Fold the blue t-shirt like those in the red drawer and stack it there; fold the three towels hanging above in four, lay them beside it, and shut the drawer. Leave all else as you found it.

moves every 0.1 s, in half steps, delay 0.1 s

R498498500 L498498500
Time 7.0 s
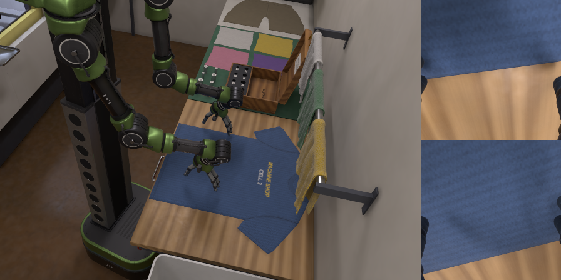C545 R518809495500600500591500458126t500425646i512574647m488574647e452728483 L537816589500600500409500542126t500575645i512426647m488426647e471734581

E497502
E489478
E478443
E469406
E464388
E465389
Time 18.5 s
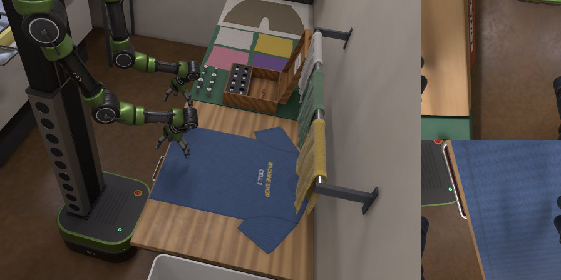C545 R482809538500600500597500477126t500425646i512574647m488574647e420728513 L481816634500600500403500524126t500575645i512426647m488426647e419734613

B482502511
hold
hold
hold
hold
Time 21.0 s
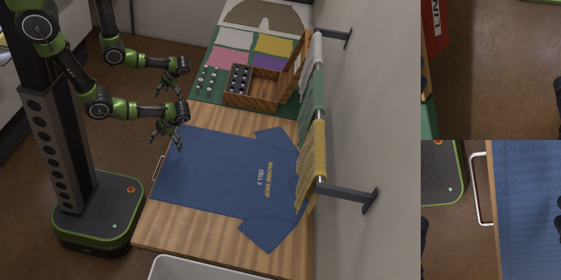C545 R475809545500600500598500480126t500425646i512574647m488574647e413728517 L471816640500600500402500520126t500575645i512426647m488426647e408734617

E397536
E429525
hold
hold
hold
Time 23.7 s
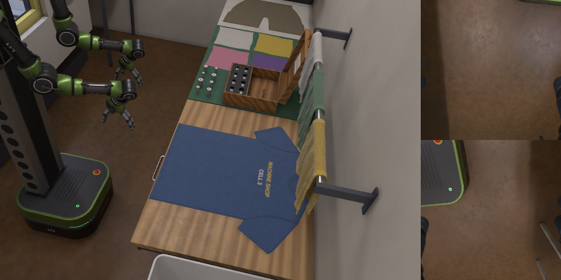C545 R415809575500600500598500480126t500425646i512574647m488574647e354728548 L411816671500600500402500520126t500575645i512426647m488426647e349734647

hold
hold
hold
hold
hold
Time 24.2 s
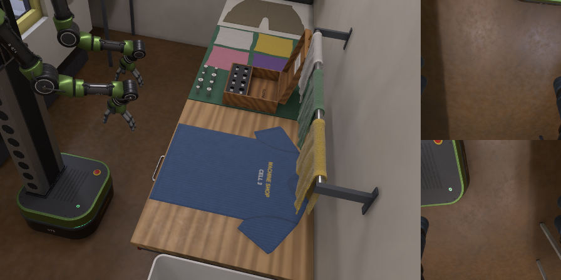C545 R415809575500600500598500480126t500425646i512574647m488574647e354728548 L411816671500600500402500520126t500575645i512426647m488426647e349734647

hold
R500500498
R498504498 L498504498
R496512499e500514500 L496512499e500514500
R496526499e500528500 L496524499e500528500
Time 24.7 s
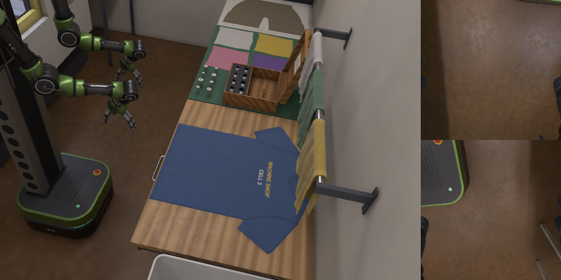C545 R416810575500600500598500480126t500425646i512574647m488574647e354728548 L412816670500600500402500520126t500575645i512426647m488426647e349734647

R496540501e500544500 L496538501e500544500
R498550500e502550502 L498550500e502550502
R500562500e506552501 L500562500e504554501
R500564498e506552501 L500564498e504554501
R500560498e504552501 L498560498e504554501
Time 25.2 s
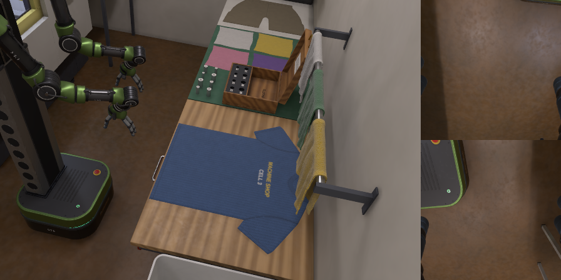C545 R415818575500600500598500480126t500425646i512574647m488574647e354736548 L412825671500600500402500520126t500575645i512426647m488426647e349742647

R498554498e502552500 L498554498e502554500
R498552498e502552500 L498552498e502554500
R498552498e502552500 L498552500e502554500
R498550498e502554500 L498550500e502554500
R498552500e502554500 L500552500e502554500
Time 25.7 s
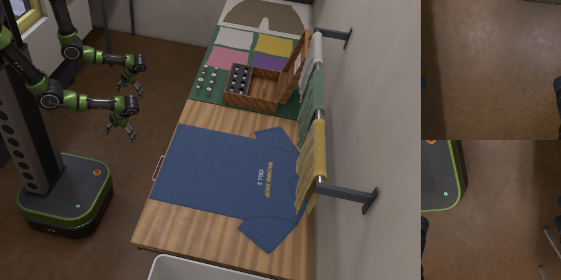C545 R415832575500600500598500480126t500425646i512574647m488574647e354747548 L411838670500600500402500520126t500575645i512426647m488426647e349753647

R498554500e502554500 L500552498e502554500
R498554500e502554502 L498554498e502554500
R498550498e500554500 L498550498e500554500
R498552498e502554500 L498552498e502554500
R498552498e502554500 L498550500e502554500
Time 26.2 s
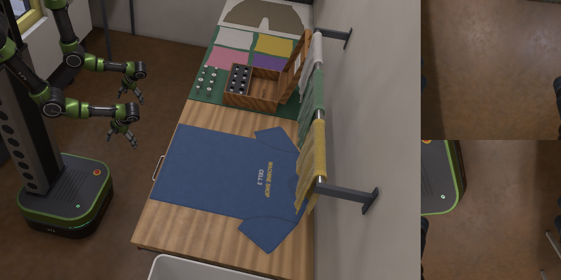C545 R415843575500600500598500480126t500425646i512574647m488574647e354758548 L412850670500600500402500520126t500575645i512426647m488426647e350764647

R498552498e502554500 L498552500e502554500
R500552500e502554500 L498552500e502554500
R498552500e502554500 L498552498e500554500
R498550500e502554500 L498550498e500554500
R498546498e498554500 L500546498e500554500
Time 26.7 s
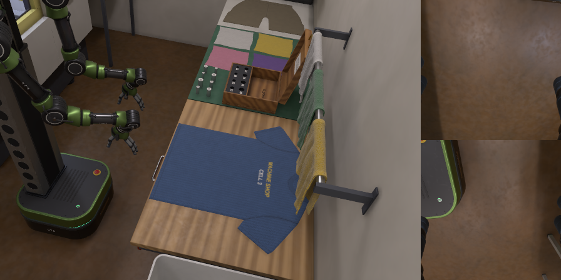C545 R415854575500600500598500480126t500425646i512574647m488574647e354770548 L411861671500600500402500520126t500575645i512426647m488426647e349776647

R498536498e498552498 L500536498e498550500
R500524498e498536498 L498522498e498536500
L498510500
hold
hold
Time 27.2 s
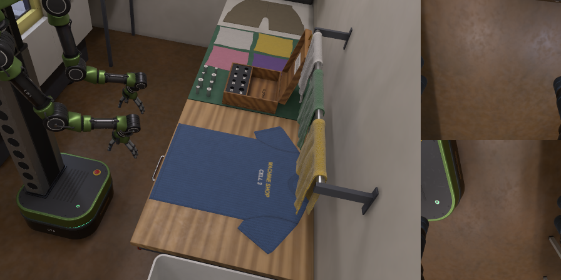C545 R415860575500600500598500480126t500425646i512574647m488574647e354779548 L412867670500600500402500520126t500575645i512426647m488426647e349785647

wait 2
R501502496499500496500t500507500i500493500m500493500 L508494500502494498500
R505506493496502493500t500512500i500488500m500488500 L519490504503488493500
R510512488496504489500t500511500i500489500m500489500 L535482509506480489500
R513514485495504487500t500511499i500490499m500490499 L545478513507474486500
R517518482493504483500t500511500i500489500m500489500 L554472514511470482500
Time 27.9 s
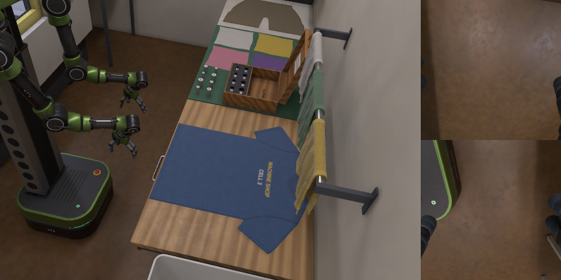C545 R416861574503600499598497479110t500435646i512563647m488563647e353779547 L414865671503600501401502514126t500575645i512426647m488426647e350785648

R520518480492504481500t500511500i500489500m500489500 L558468515511466482500
R522518477492506479500t500502500i500498500m500498500 L560464515512464479500
R522516477492506479500t500511500i500492500m500492500 L560462516512462479500
R522514477492506479500t500504500i500496500m500496500 L558462515512462479500
R522512477492506479500 L554460514510462480500
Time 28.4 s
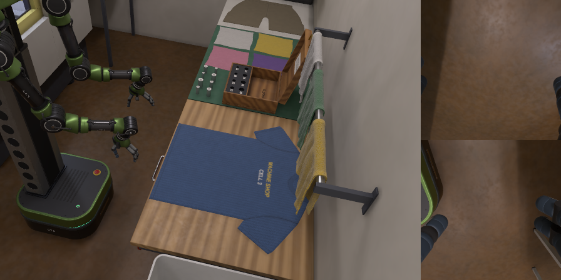C545 R421865570516599493596483476088t500447646i512552647m488552647e351780546 L427859675514598511402515491126t500575645i512426647m488426647e354784649

R524510475491504477500t500506500i500495500m500495500 L552458514508460480500
R524508475491504477500t500515499i500489500m500489500 L550456515506460480500
R524506475491504477500t500503500i500497500m500497500 L548456515505458483500
R524504475493504477500t500495500i500503500m500503500 L545454513503458483500
R524504477493502477500 L545452513503458483500
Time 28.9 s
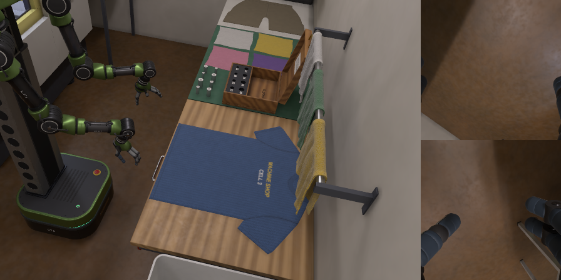C545 R427867565530594486591467475064t500461645i512542647m488542647e347781545 L438851678523595523411530465126t500575645i512426647m488426647e358784650

R524504475493502477500 L543452512503458483500
R524504477491502477500 L539450511503458485500
R522502475491502477500 L536450509501458485500
R524500477491502477500 L534450505499460486500
R524498477493502477500 L533450502497458486500
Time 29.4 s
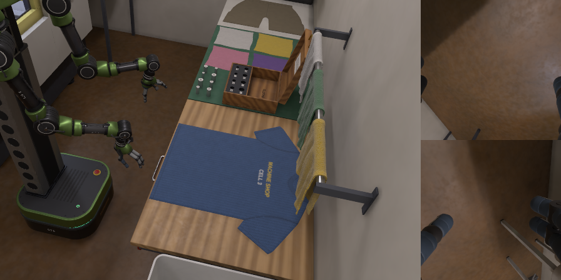C545 R432868560544587480584452475079t500452646i512547647m488547647e344782544 L448841681525591532430540441126t500575645i512426647m488426647e363783651

R524496477493500475500 L531448500496458489500
R522494477493500475500 L528448498494458489500
R522492479493500475500 L526448499494458489500
R522488479493500475500 L524446499494458489500
R521488482493500477500 L524446497492458489500
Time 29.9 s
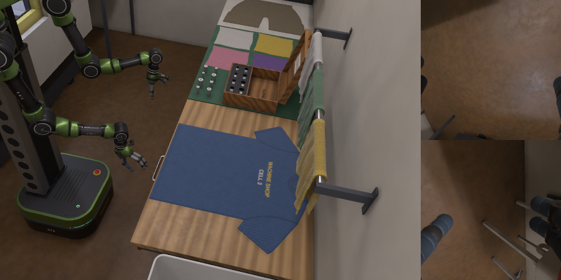C545 R438867555558577476574437478079t500452646i512548647m488548647e340783543 L454830681522591536454542422126t500575645i512426647m488426647e367782652

R521486482493498477500 L522446496492458489500
R521486482493498477500 L521446494490458492500
R519484484495498475500 L519444492488458492500
R519482484495496475500 L516446489485458495500
R517480484495496475500 L515444485483458495500
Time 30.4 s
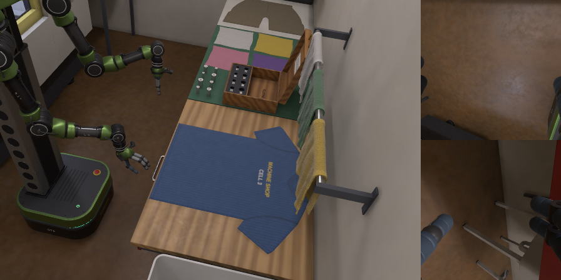C545 R443864551571565473563424482079t500452646i512548647m488548647e337784542 L459819681516592537483539410126t500575645i512426647m488426647e372780654

R520478486493496475500 L515444481483458495500
R518476486493496475500 L512444477483460495500
R516476489495494475500 L511442475481460496500
R515474491495494475500 L509440474481460498500
R513472493495494475500 L509438474478462500500
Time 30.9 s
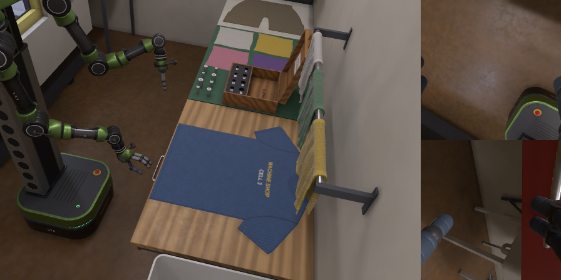C545 R447860548581552473550414486079t500452646i512548647m488548647e333784541 L462809677510595530510529405126t500575645i512426647m488426647e376779655

R511470496495492475500 L509436472476464501500
R509470496495492475500 L506436468474464501500
R509468496495490475500 L503434465474464503500
R508468498495492476500 L501438463476466503500
R506470499496492478500 L501442465478470502500
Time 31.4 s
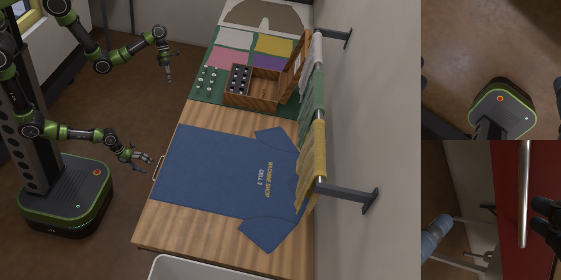C545 R451853547591534476533406492079t500452646i512548647m488548647e328785540 L464795670503599514538512408126t500575645i512426647m488426647e382777657

R504474501498494480500 L500450469480474502500
R502480502499494484500 L499460474484480501500
R500486500 L499474484
hold
L497494496498498500500
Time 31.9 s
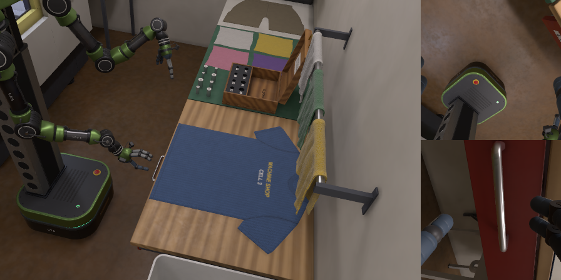C545 R452848548596521480521402495079t500452646i512548647m488548647e325785539 L464786664500600501554501416126t500575645i512426647m488426647e384775658

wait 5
L496498499
hold
R498498498
hold
hold
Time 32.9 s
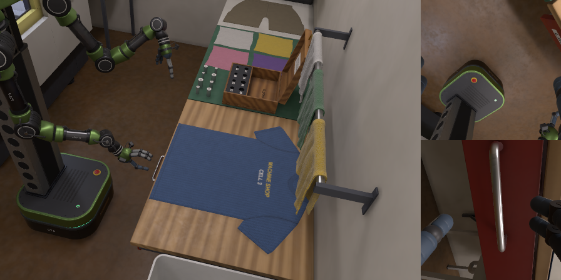C545 R452848547596521480520402496079t500452646i512548647m488548647e325785539 L464785664500600500555500416126t500575645i512426647m488426647e384775658

hold
R508498498t500508500i500492500m500492500
R522498496t500503500i500498500m500498500
R535496493t500511499i500491500m500491500
R545496489t500504500i500495500m500495500
R553494489t500504500
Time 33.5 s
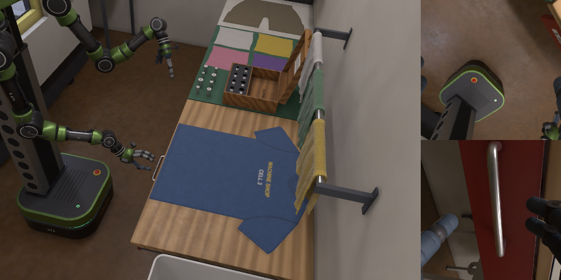C545 R456848547596521480520402496066t500459645i512542647m488542647e328785539 L464785664500600500555500416126t500575645i512426647m488426647e384775658

R553496487t500506499i500496499m500496499
R549496488t500515497i500490498m500490498
R539496490t500499500i500499500m500499500
Rt500495501
R509498496
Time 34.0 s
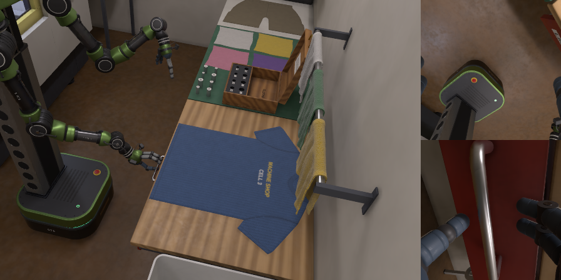C545 R466847545596521480520402496050t500467645i512535646m488535646e338784541 L464785664500600500555500416126t500575645i512426647m488426647e384775658

R502498500
Rt500499500
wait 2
R504506499t500505500i500495500m500495500
R508512498498502500500
R507510496t500505500i500495500m500495500
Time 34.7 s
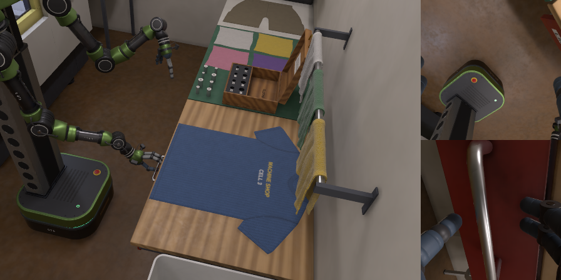C545 R467847545596521480520402496058t500462646i512537647m488537647e339783541 L464785664500600500555500416126t500575645i512426647m488426647e384775658

Rt500505500i500495500m500495500
R500500498500500500500t500505500i500495500m500495500
Rt500505500i500495500m500495500
Rt500505500i500495500m500495500
Rt500505500i500495500m500495500
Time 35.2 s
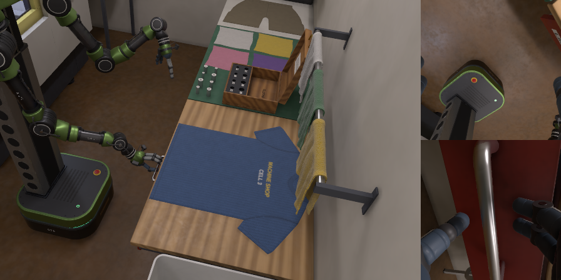C545 R468849544596521479520402496043t500470646i512529647m488529647e341783541 L464785664500600500555500416126t500575645i512426647m488426647e384775658

R500500500t500505500i500495500m500495500
Rt500505500i500495500m500495500
Rt500505500i500495500m500495500
Rt500505500i500495500m500495500
R498498498t500505500i500495500m500495500
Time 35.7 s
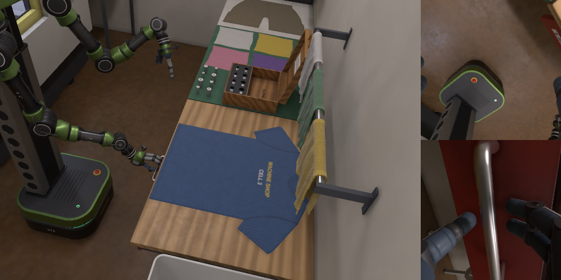C545 R468849544596521479520402496028t500477646i512522647m488522647e342783542 L464785664500600500555500416126t500575645i512426647m488426647e384775658

Rt500505500i500495500m500495500
Rt500505500i500495500m500495500
Rt500505500i500495500m500495500
Rt500505500i500494500m500494500
Rt500505500i500494500m500494500
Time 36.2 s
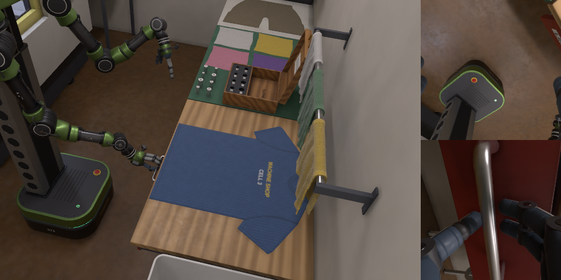C545 R468849544596521479521402496014t500484646i512515647m488515647e342783541 L464785664500600500555500416126t500575645i512426647m488426647e384775658

Rt500505500i500494500m500494500
Rt500505500i500494500m500494500
Rt500505500i500494500m500494500
Rt500501499i500498499m500498499
Rt500508496i500494497m500494497
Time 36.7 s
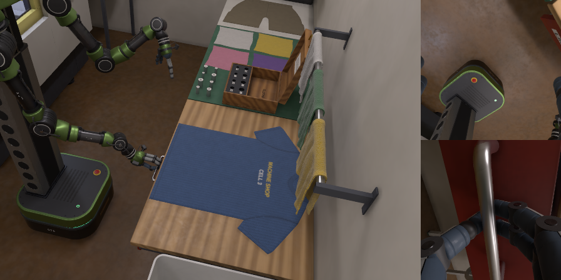C545 R468849544596521479521402496000t500491646i512507647m488507647e342783541 L464785664500600500555500416126t500575645i512426647m488426647e384775658

Rt500515492i500488494m500488494
Rt500522487i500482491m500482491
Rt500521487i500483491m500483491
Rt500518490i500487493m500487493
Rt500511494i500493496m500493496
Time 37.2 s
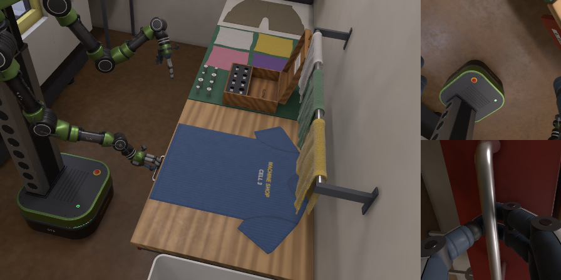C545 R468849544596521479521402496000t500497643i512501644m488501644e342783541 L464785664500600500555500416126t500575645i512426647m488426647e384775658

R492496502t500519489i500486493m500486493
R484496503
R475496505i500486492m500486492
R461496508t500520488
R447498511
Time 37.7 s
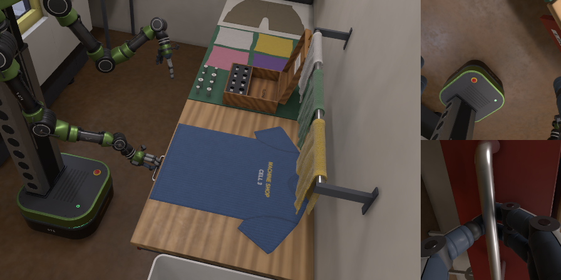C545 R467849544596521479520402496000t500496643i512500644m488500645e341783541 L465785664500600500555500416126t500575645i512426647m488426647e384775658

R435498513
R433496513
R433496513
R435498513
R435498513
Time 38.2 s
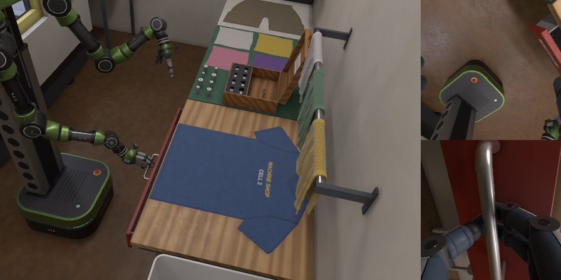C545 R456849547596521479520402496000t500496643i512500644m488500644e331784540 L464785664500600500555500416126t500575645i512426647m488426647e384775658

R433496513
R433496513
R433496513
R433498513
R433498513
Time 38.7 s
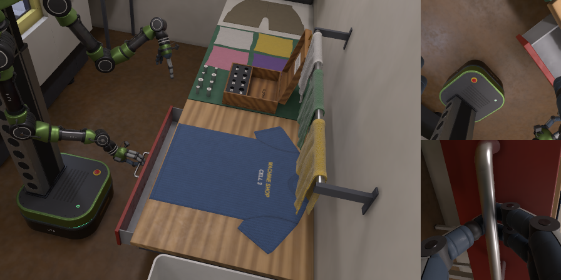C545 R445849549596521479521402496000t500496643i512500644m488500644e320785537 L464785664500600500555500416126t500575645i512426647m488426647e384775658

R433496513
R433496513
R434496515
R436498515
R436498515
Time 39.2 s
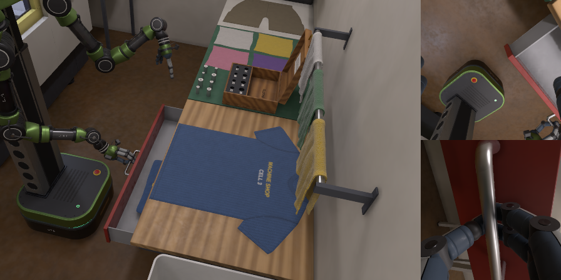C545 R433849551596521479521402496000t500496643i512500644m488500644e311784534 L464785664500600500555500416126t500575645i512426647m488426647e384775658

R434496515
R434496515
R433496513
R435496513
R436496515
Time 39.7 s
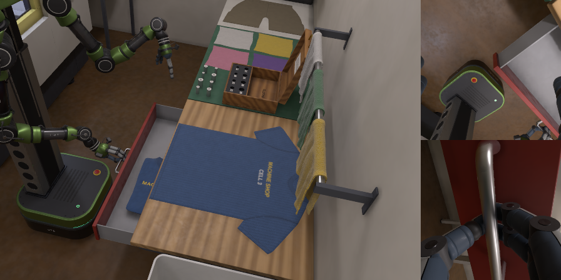C545 R421849554596521479521402496000t500497643i512500644m488500644e304782528 L464785664500600500555500416126t500575645i512426647m488426647e384775658

R436496515
R436496515
R436496515
R438496515
R440496514
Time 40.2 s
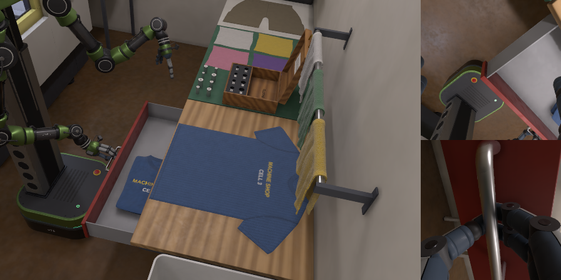C545 R410849556596521479521402496000t500497643i512500644m488500644e300780521 L464785663500600500555500416126t500575645i512426647m488426647e384775658

R447496513
R455496511
R467496509
hold
hold
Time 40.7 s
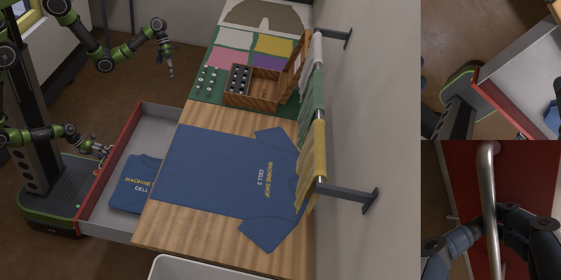C545 R401849558596521479520402496000t500497643i512500644m488500644e300779514 L464785663500600500555500416126t500575645i512426647m488426647e384775658

hold
hold
L497500484500498500500
L496502468
L495506446500494500500
L494510428500494500500
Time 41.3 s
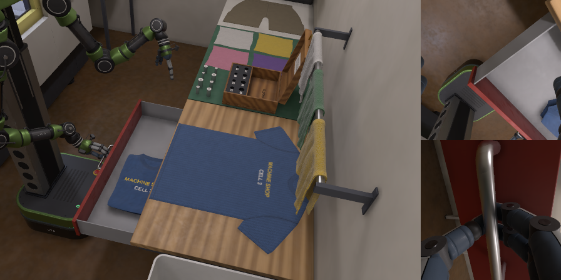C545 R400849558596521479520402496000t500497643i512500644m488500644e300779513 L464785660500600500555500417126t500575645i512426647m488426647e384775657

L493512412500492498500
L493514404500490498500
L494516397500490498500
L493516395500490500500
L493516393500490500500
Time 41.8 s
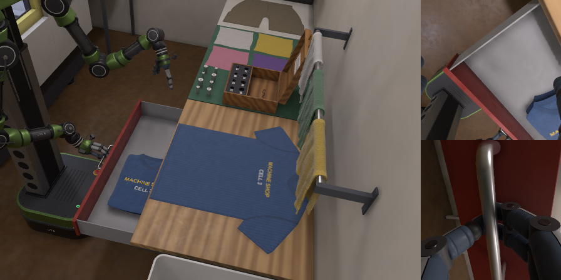C545 R400849558596521479520402496000t500497643i512500644m488500644e300779513 L463789641500600500561500421126t500575645i512426647m488426647e380778650

L493514393500488500500
L493514393498488498500
L493516395498490498500
L491516396498490498500
L493516395500490500500
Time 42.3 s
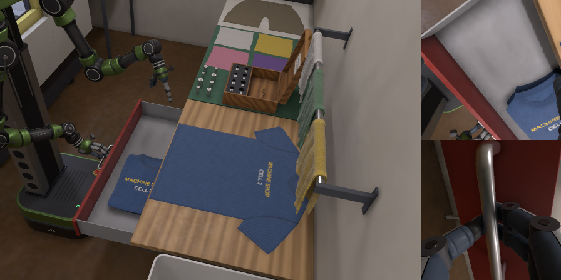C545 R400849558596521479520402496000t500497643i512500644m488500644e300779513 L463792619500600500567500426126t500575645i512426647m488426647e377779643

L493516395500490500500
L493514395500490498500
L493514402500490498500
L492512410500490498500
L493510426
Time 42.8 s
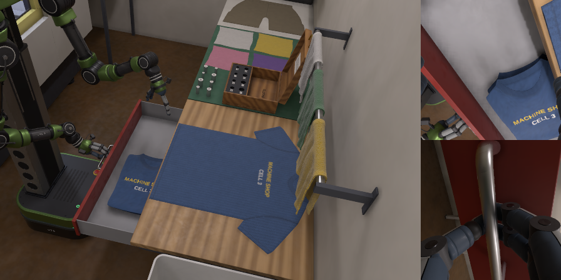C545 R400849558596521479520402496000t500497643i512500644m488500644e300779513 L462796597500600501572501431126t500575645i512426647m488426647e376779636

L495508442498494500500
L497504464
hold
hold
hold
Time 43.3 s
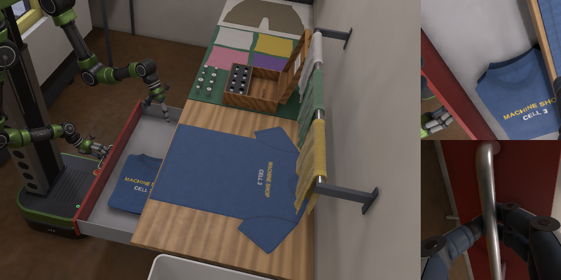C545 R400849558596521479520402496000t500497643i512500644m488500644e300779513 L461797588500600500575501433126t500575645i512426647m488426647e377778632

L496498503500500498500
hold
hold
R498496502 L498498502
R508496500
R522496498
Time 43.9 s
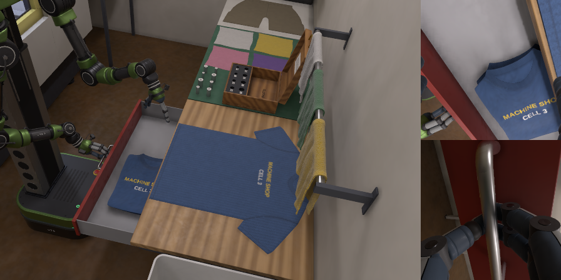C545 R400849558596521479520402496000t500497643i512500644m488500644e300779513 L461797588500600500575500433126t500575645i512426647m488426647e376778632

R538496495
R551498490
R559500488t500518489
R566500485i500487493
R574500483
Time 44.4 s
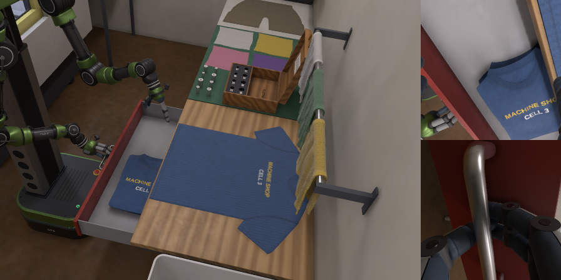C545 R408849557596521480520402496000t500499642i512500644m488500644e299780519 L461797588500600500575500433126t500575645i512426647m488426647e376778632

R576500483
R574498483
R574498483
R574498483
R574498483
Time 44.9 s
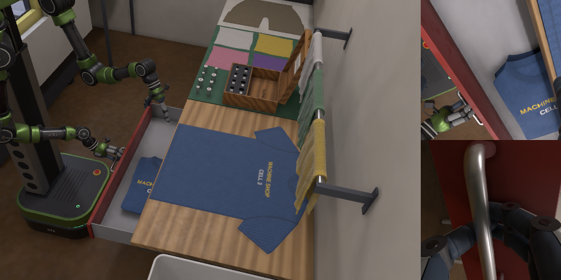C545 R422849554596521480521402496000t500499642i512500644m488500644e304782528 L461797588500600500575500433126t500575645i512426647m488426647e376778632

R574498483
R574498483
R574498483
R574498483
R574498483
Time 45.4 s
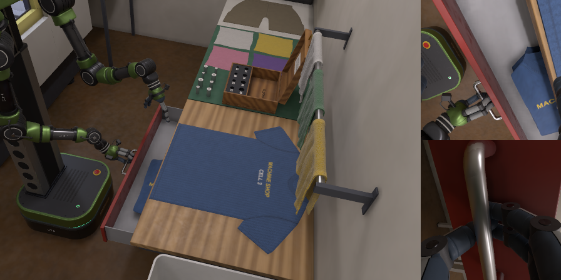C545 R435849551596521480521402496000t500499642i512500644m488500644e313784535 L461797588500600500575500433126t500575645i512426647m488426647e376778632

R574498483
R575498485
R575498485
R574498483
R572498484
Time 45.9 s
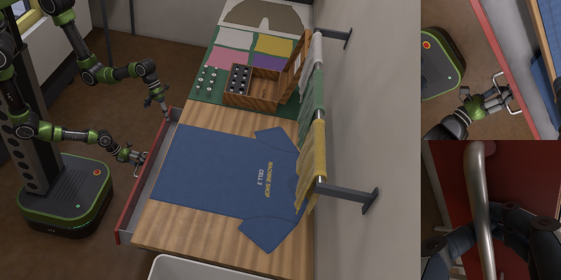C545 R451849548596521480520402496000t500499642i512500644m488500644e325785539 L461797588500600500575500433126t500575645i512426647m488426647e376778632

R568498484
R561498488
R549498488
R535498491
R521498494
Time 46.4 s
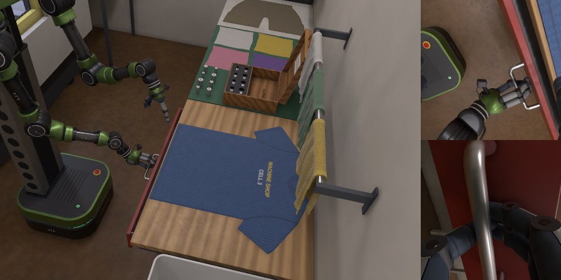C545 R463849545596521480520402496000t500499642i512500644m488500644e337784541 L461797588500600500575500433126t500575645i512426647m488426647e376778632

hold
hold
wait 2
R506498499
R508498498
R510498498
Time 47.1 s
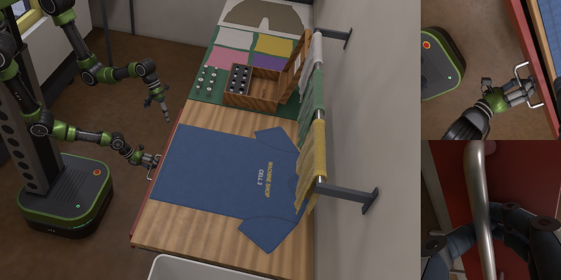C545 R465849545596521480521402496000t500499642i512500644m488500644e339783541 L461797588500600500575500433126t500575645i512426647m488426647e376778632

R512498498
R514498497
R516498497
R516498497
R515498495
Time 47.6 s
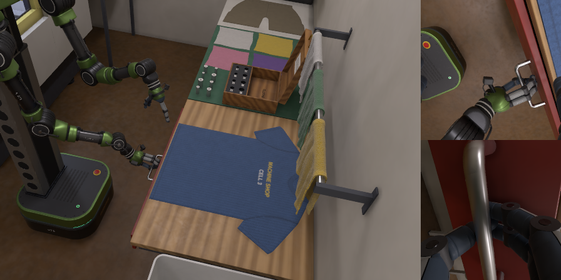C545 R467849545596521480521402496000t500499642i512500644m488500644e341783541 L461797588500600500575500433126t500575645i512426647m488426647e376778632

R515498495
R516498497
R516498497
R514498497
R514498497
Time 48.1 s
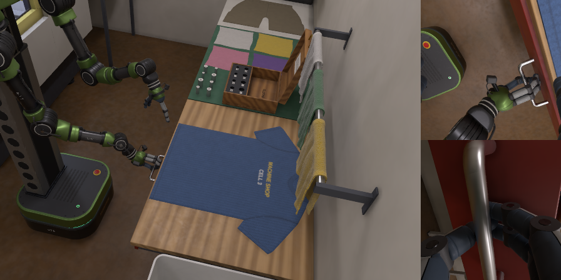C545 R470849544596521480521402496000t500499642i512500644m488500644e343782542 L461797588500600500575500433126t500575645i512426647m488426647e376778632

R514498497
R516498497
R516498497
R516498497
R514498497
